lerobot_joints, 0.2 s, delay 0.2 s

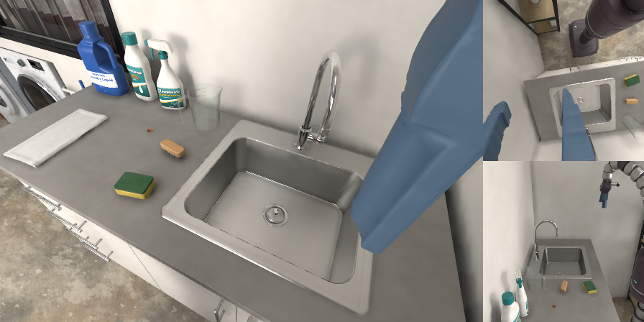R joints 51 9 0 9 0 39 -51, 339 -384 621, 0 0 -100, 0 100 0, 116. Torso joints 285. Camera 249 -342 720, 64 30 -70, 44 -90 2
{"j1.pos": 50.8, "j2.pos": 8.8, "j3.pos": 0.2, "j4.pos": 9.3, "j5.pos": -0.4, "j6.pos": 38.8, "j7.pos": -51.0, "grip.pos": 100, "t1.pos": 285.0}

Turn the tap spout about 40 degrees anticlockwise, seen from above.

{"j1.pos": 49.3, "j2.pos": 8.2, "j3.pos": 0.9, "j4.pos": 10.8, "j5.pos": 1.1, "j6.pos": 36.7, "j7.pos": -49.7, "grip.pos": 100, "t1.pos": 285.0}
